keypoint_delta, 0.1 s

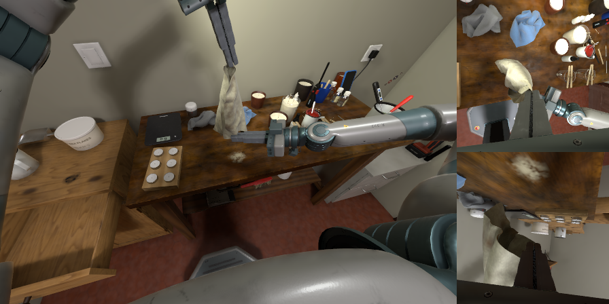R 24 384 384, -93 26 26, -27 -1 -96, 2. L 8 149 426, 31 95 9, 90 -32 30, 2. Base. Head -14 50. Camera 673, 0 77 64, 100 0 0

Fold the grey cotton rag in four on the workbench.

R486478498491506463498505470 L499506518480506506490501504 B500500500 E500500
